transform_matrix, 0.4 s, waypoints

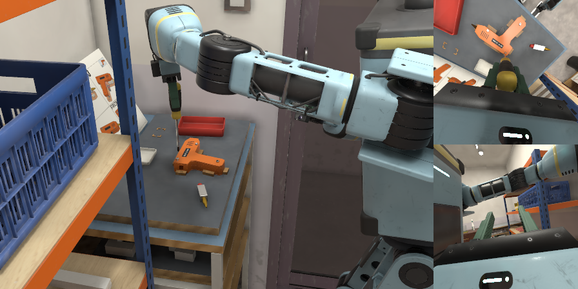R 259 10 1134, 6 87 48, 100 -9 3, 52. L 571 61 1097, -9 -3 -100, -57 82 2, 29. Base. Camera 16 989 1571, 37 -79 -49, -91 -42 0
right matrix: -0.070 0.996 0.063 0.259 -0.480 -0.089 0.873 0.010 0.875 0.031 0.484 1.134; gripper: 0.052
left matrix: -0.819 -0.567 -0.089 0.571 -0.566 0.824 -0.035 0.061 0.093 0.022 -0.995 1.097; gripper: 0.029
base: 0.000 0.000 0.000

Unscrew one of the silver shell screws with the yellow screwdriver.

left matrix: -0.950 0.300 -0.081 0.572 0.297 0.954 0.048 0.062 0.092 0.021 -0.996 1.097; gripper: 0.000
